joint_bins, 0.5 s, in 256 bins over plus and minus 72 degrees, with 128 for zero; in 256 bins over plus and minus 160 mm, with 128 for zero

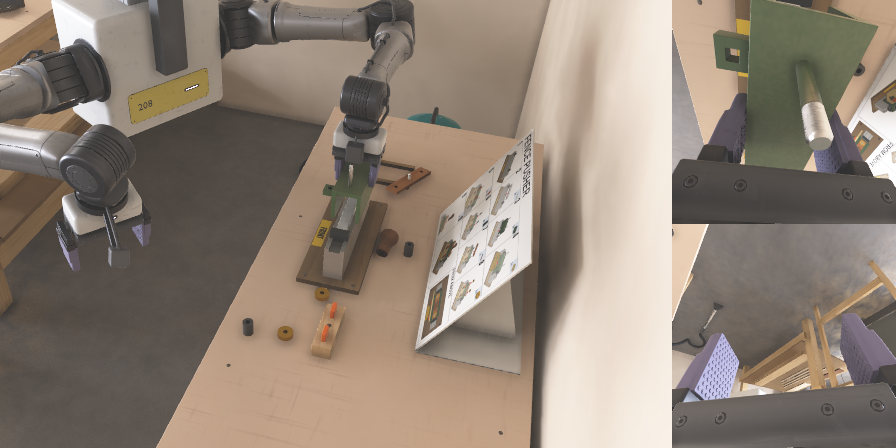R joints 121 55 -111 82 -67 107 -144, 520 -413 289, -21 4 -98, -18 -98 0, 94. L joints 101 31 -97 96 99 -88 2, 542 122 179, 0 1 -100, 88 48 1, 58. Torso joints 318. Base. Camera 1282 -769 989, -51 58 -63, 72 70 6

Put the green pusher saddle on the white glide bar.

128 128 128 128 128 128 128 255 127 127 127 127 128 128 131 129 128 128 128 128
